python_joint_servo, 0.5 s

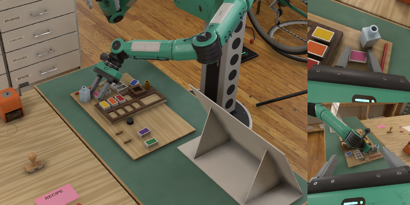R joints 28 28 -7 129 -103 75 -26, 528 -126 1075, 42 86 -31, 91 -37 19, 110. L joints 79 24 -99 90 -148 69 89, 739 88 834, 71 8 -70, 10 -99 0, 41. Torso joints 591. Camera 1593 1439 1975, -52 -61 -60, -76 65 0
right.servo_j([0.492, 0.496, -0.122, 2.246, -1.797, 1.305, -0.453])
right.gripper.move(0.110)
left.servo_j([1.372, 0.427, -1.733, 1.574, -2.590, 1.204, 1.552])
left.gripper.move(0.041)
torso.move(0.591)

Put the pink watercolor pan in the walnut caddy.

right.servo_j([0.491, 0.496, -0.123, 2.247, -1.797, 1.305, -0.453])
left.servo_j([1.418, 0.458, -1.734, 1.629, -2.545, 1.220, 1.526])
left.gripper.move(0.032)
